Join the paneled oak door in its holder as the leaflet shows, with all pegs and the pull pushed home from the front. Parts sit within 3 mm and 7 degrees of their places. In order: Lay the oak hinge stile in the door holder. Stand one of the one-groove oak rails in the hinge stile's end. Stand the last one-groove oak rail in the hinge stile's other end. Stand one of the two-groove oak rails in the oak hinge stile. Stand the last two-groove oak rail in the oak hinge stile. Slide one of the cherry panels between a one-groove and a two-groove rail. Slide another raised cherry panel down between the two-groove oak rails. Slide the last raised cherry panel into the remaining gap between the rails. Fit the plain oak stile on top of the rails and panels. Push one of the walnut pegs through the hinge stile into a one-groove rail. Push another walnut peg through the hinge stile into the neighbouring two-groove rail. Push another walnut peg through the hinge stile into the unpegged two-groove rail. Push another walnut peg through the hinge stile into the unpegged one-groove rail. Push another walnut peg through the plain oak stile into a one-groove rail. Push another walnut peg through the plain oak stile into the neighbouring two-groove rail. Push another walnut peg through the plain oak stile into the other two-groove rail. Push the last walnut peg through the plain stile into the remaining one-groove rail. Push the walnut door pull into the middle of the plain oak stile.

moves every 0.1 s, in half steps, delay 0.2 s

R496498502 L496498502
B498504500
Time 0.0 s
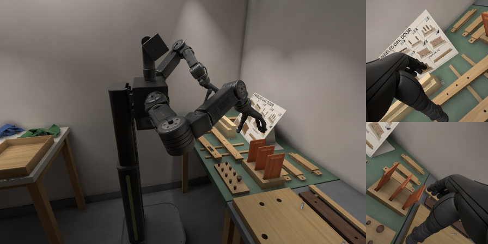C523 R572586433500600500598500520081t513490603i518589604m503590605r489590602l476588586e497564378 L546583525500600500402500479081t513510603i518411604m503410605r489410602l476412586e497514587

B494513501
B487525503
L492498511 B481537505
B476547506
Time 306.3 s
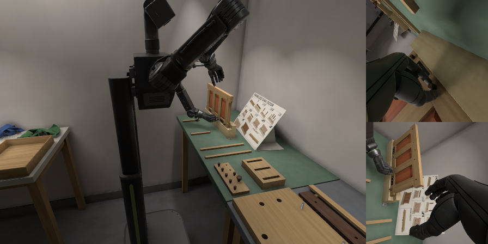C523 R547554516530595496539491592063t513502604i518577605m503577605r489577602l477578590e540480430 L567638594598499522478482596009t513476604i513446605m506462553r491465548l481465543e484566602

Lt500501500i500499500m500500505r500501504l501501505
Lm500500505r500501504
Lr500500502l501501502
Lr500500502l500500501
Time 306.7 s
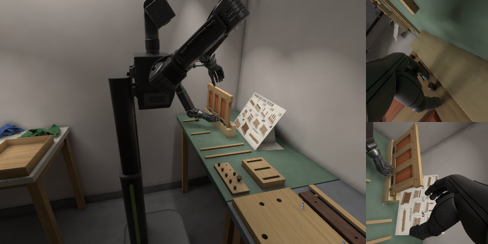C523 R547554516530595496539491592063t513502604i518577605m503577605r489577602l477578590e540480430 L567638594598499522478482596023t513486604i513437605m506463560r491466554l482467548e484566602

Ll500500501
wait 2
L494496495
L488496493t500497500i500503500
L474496491t500495500i500505500
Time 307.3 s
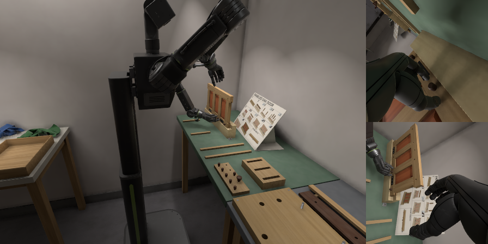C523 R547554516530595496539491592063t513502604i518577605m503577605r489577602l477578590e540480430 L567638594598499522478482596022t513485604i512437605m506463562r491466556l482467550e484566602

L462498481499498502500
L452498457494496508500t500498500
L451496429488494519500t500493499i501508498m500500499r500500498l500500499
L454492398483490527500t499500500i500502500m499500500r501500500l501500500
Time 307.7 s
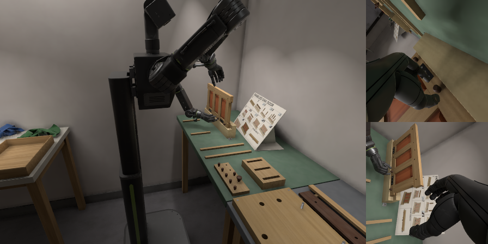C523 R547554517530595496539491592063t513502604i518577605m503577605r489577602l477578590e540480430 L561638591597501523477483596016t513481604i513442605m506463562r491466556l482467550e480565604

L456490378481490533500t499500500i500499500e475480517
L459490365477490538500r500500501e486488509
L461490361476490539500e495496504
L461490361476488539500e505506496
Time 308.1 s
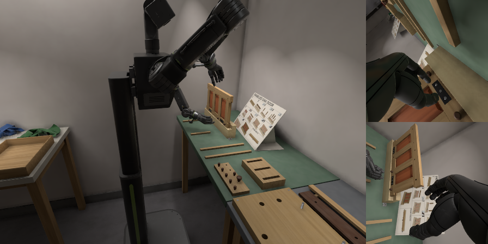C523 R547554516530595496539491592063t513502604i518577605m503577605r489577602l477578590e540481430 L554638574594520528473489596014t512480604i513443605m505463562r492466556l483467550e475561607

L459490360476488539500e517514490
L459490360476488539500e532518484
L460490363476488539500e545522476
L461492364477488540500e558526469
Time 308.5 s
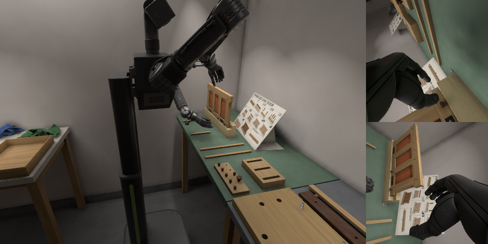C523 R547554516530595496539491592063t513502604i518577605m503577605r489577602l477578590e540481430 L548637551585544531468496595015t512480604i513442605m505463562r492466556l483467550e477563606

L464494364477488540500e567530460
L473494365477488540500e575534449
L485494369476486542500e581532441
L499494374476486542500e587526433
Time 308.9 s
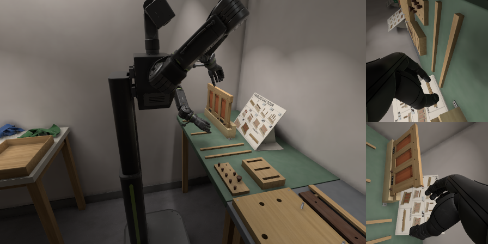C523 R547554516530595496539491592063t513502604i518577605m503577605r489577602l477578590e540481430 L542637529570565529461500592015t512480604i513442605m505463562r492466556l483467550e487568600

L510492376476486542500e588522426
L516492378476488539500e584518420
L519492377476488539500e579514417
L521494378476486539500e572514414
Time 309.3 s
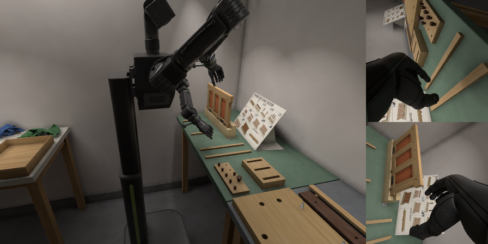C523 R547554516530595496539491592063t513502604i518577605m503577605r489577602l477578590e540480430 L543637509550583524453503588015t512480604i513442605m505463562r492466556l483467550e501572588

L521494378475486541500e566510412
L521494378475486541500
L522494380475486541500
L521494381476486539500
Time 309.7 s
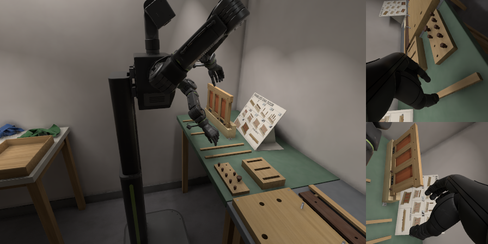C523 R547554516530595496539491592063t513502604i518577605m503577605r489577602l477578590e540480430 L546636489528595515446503584015t512480604i513442605m505463562r492466556l483467550e512574574

L520498386477486538500
L516510405480490530500
L511524431485492524500
L505530459e504512461
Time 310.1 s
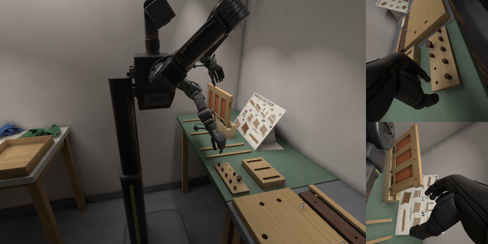C523 R547554516530595496539491592063t513502604i518577605m503577605r489577602l477578590e540480430 L549637470506600504439501579015t512480604i513442605m505463562r492466556l483467550e518577559

L500532483
L498522496
hold
hold
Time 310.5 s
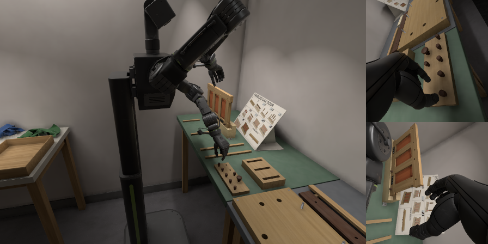C523 R547554516530595496539491592063t513502604i518577605m503577605r489577602l477578590e540481430 L550642464500600500438500578015t512480604i513442605m505463562r492466556l483467550e519579553

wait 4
L499500502
L498500503
hold
hold
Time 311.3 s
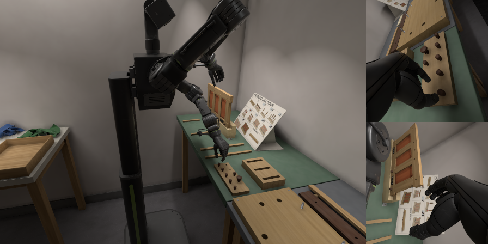C523 R547554516530595497539491592063t513502604i518577605m503577605r489577602l477578590e540481430 L550642465501600500438500578015t512480604i513442605m505463562r492466556l483467550e518579554

hold
L499506502
L497516500
L497528500499500502500
L497536500
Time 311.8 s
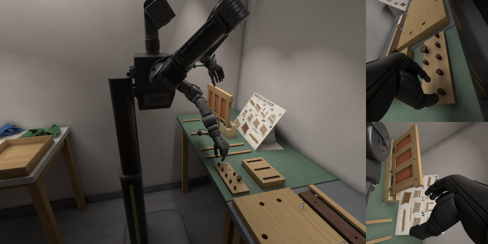C523 R547554516530595497539491592063t513502604i518577605m503577605r489577602l477578590e540481430 L550643465501600500438500578015t512480604i513442605m505463562r492466556l483467550e518579554

L497536500
L497530500
hold
L497508500
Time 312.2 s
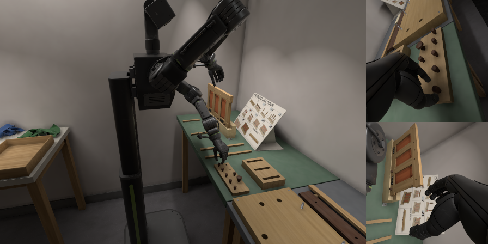C523 R547554516530595496539491592063t513502604i518577605m503577605r489577602l477578590e540481430 L550648465500600500438500578015t512480604i513442605m505463562r492466556l483467550e516582552

hold
Lt501497500i500502500
Lt501495500i500504500
Li500504500
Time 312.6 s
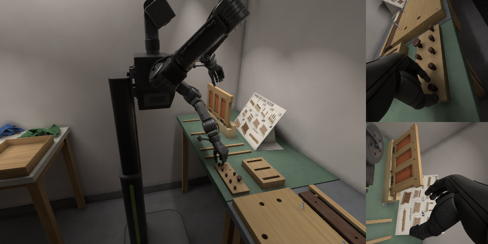C523 R547554516530595497539491592063t513502604i518577605m503577605r489577602l477578590e540481430 L550650465500600500438500578015t512480604i513442605m505463562r492466556l483467550e516582552

Lt500496500i500504500
Lt500497500i500505500
Lt500497500
Lt500496500i500505500
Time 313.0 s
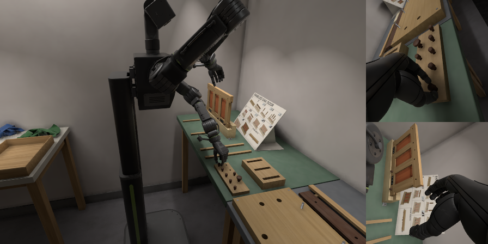C523 R547554516530595497539491592063t513502604i518577605m503577605r489577602l477578590e540481430 L550650465500600500438500578007t513475604i513447605m505463562r492466556l483467550e516582552

Li501505500
Lt500499499i501503499
Lt500494498i501507497m500500499r500500499l500500499
Lt501489497i501510496m501500497r500500497l500500498
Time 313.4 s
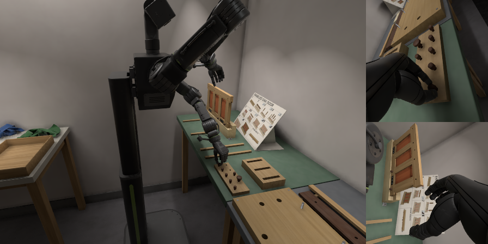C523 R547554516530595497539491592063t513502604i518577605m503577605r489577602l477578590e540481430 L550650465500600500438500578004t513473605i513450606m505463562r492466556l483467550e516582552

Lt501488496i501510496
Lm500500497l500500498
Lt501488496i502511496m500500497r500500498l500500498
Lr500500498
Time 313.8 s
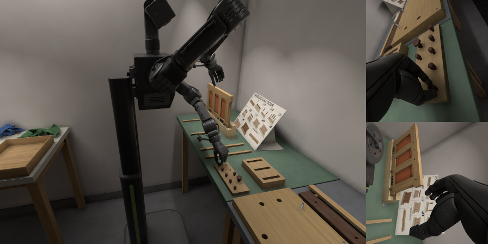C523 R547554516530595497539491592063t513502604i518577605m503577605r489577602l477578590e540481430 L550650465500600500438500578002t513472604i513451605m506463560r492466553l482467548e516582552

Lm500500497r500500498l501500498
hold
Lm500500498r500500498l500499498
Lm500500498r500500498l500500498
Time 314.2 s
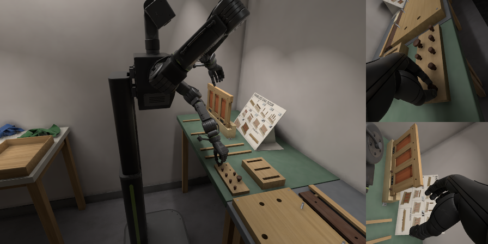C523 R547554516530595497539491592063t513502604i518577605m503577605r489577602l477578590e540481430 L550650465500600500438500578002t513472604i514451605m505463556r492467550l483467545e516582552

L497496500
L497492500m500500498r500499498l500499499
L497484500
L497474500
L497468500
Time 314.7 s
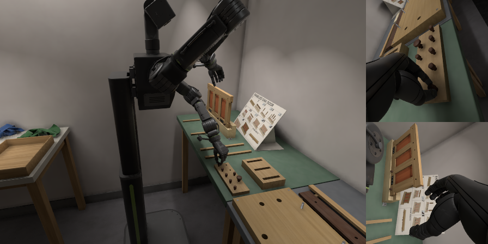C523 R547554516530595497539491592063t513502604i518577605m503577605r489577602l477578590e540481430 L550649465500600500438500578002t513472604i514451605m506463554r492466548l482466544e516582552

L497464500
L498468516502502497500
L497472538507504490500t502489496m500499499r500499499l500500499e507476535
L496478569513508482500
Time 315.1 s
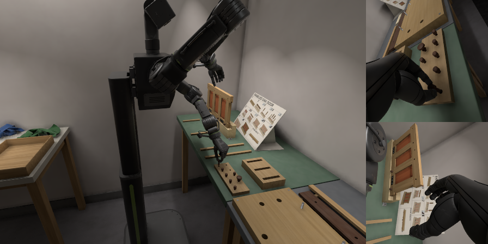C523 R547554516530595497539491592063t513502604i518577605m503577605r489577602l477578590e540481430 L549644465500600500438500578002t513472604i514451605m506463553r492466548l482465543e517580554

L493486597518512476500
L492492621523516472500
L491496636525518469500
L491496643528518466500e464464603
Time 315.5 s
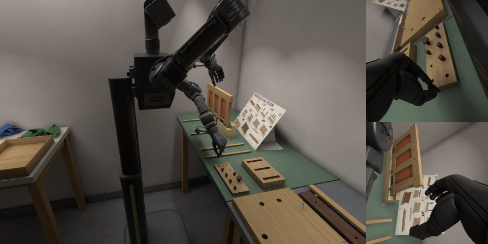C523 R547554516530595497539491592063t513502604i518577605m503577605r489577602l477578590e540480430 L549641479512599508442500582003t513472604i514451605m506462552r492465547l482465543e516576565

L490496644528518466500
L490498644529518467500
L491498646531518465500
L491498646531518465500e429462589
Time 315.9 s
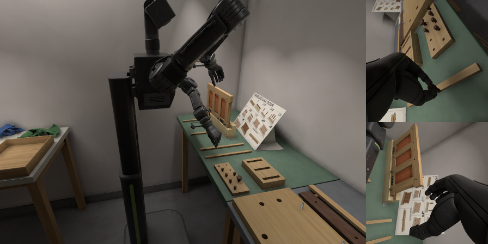C523 R547554516530595497539491592063t513502604i518577605m503577605r489577602l477578590e540481430 L549640503532592520451498587003t513472604i514451605m506462552r492465547l482465543e508571582

L491498646529518464500e421462586
L491498646528518466500e414462578
L491498646528518466500e406464572
L491498646528518466500e401466563
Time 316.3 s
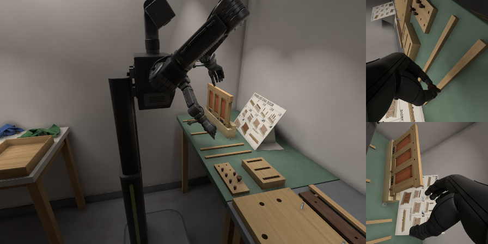C523 R547554516530595497539491592063t513502604i518577605m503577605r489577602l477578590e540481430 L548640528552580530459492591003t513472604i514451605m506462552r492465547l482465543e496565597

L491500646529518464500e398472554
L491500646529518464500e398476544
L493500647529518464500e399480535
L493498647529518464500e407484525
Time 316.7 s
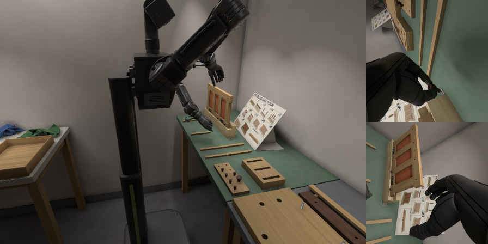C523 R547554516530595496539491592063t513502604i518577605m503577605r489577602l477578590e540481430 L548639552570562535467485593003t513472604i514451605m506462552r492465547l482465543e479560607

L492500648531518465500e420486518
L491500646529518467500e440484513
L492502641529518467500e464486508
L493500640529518467500
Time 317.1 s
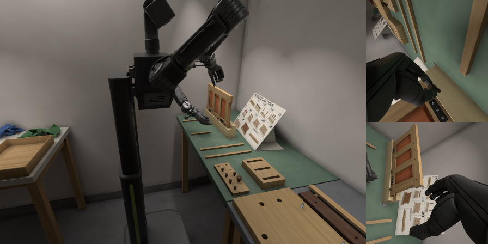C523 R547554516530595496539491592063t513502604i518577605m503577605r489577602l477578590e540481430 L548638577584541536472476593003t513472604i514451605m506462552r492465547l482465543e465557610

L493500640528518466500
L494500642528520466500
L494500642527520467500
L503500627524518471500
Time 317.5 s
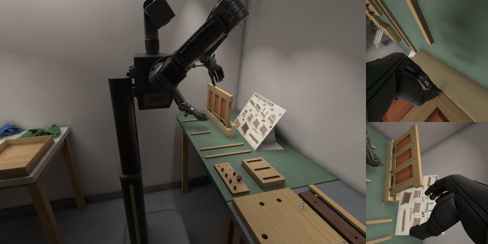C523 R547554516530595496539491592063t513502604i518577605m503577605r489577602l477578590e540481430 L547638600593519532476467591003t513472604i514451605m506462552r492465547l482465543e463556611

L516502602520512477500
L529504569514508485500
L534506538
L528504516504500495500
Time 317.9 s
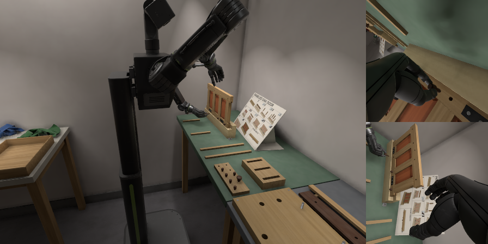C523 R547554517530595496539491592063t513502604i518577605m503577605r489577602l477578590e540481429 L549638619597502524479459589003t513472604i514451605m506462552r492465547l482465543e469561608

L518502503
hold
hold
hold
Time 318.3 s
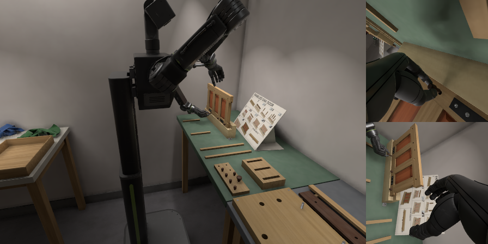C523 R547554516530595496539491592063t513502604i518577605m503577605r489577602l477578590e540481429 L553639621597500523479458588003t513472604i514451605m506462552r492465547l482465543e473565606

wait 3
L498496496
L498496496
hold
hold
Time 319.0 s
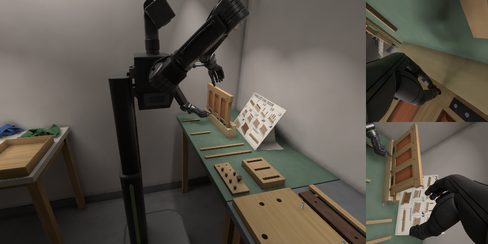C523 R547554516530595496539491592063t513502604i518577605m503577605r489577602l477578590e540481429 L553639621597500524478458588003t513472604i514451605m506462552r492465547l482465543e473564606

L501496496502502501500
L504494495502504501500
L504492495
L505492496499506502500
hold
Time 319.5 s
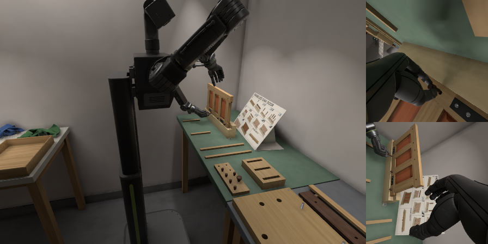C523 R547554516530595496539491592063t513502604i518577605m503577605r489577602l477578590e540481429 L553638621597500523480458588003t513472604i514451605m506462552r492465547l482465543e473564606

hold
hold
hold
L500498497501500498500
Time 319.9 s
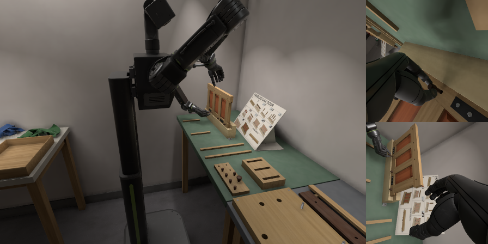C523 R547554516530595496539491592063t513502604i518577605m503577605r489577602l477578590e540481429 L554638621598501520482458589003t513472604i514451605m506462552r492465547l482465543e474564606

L503498500
L506498499
L507498500
hold
hold
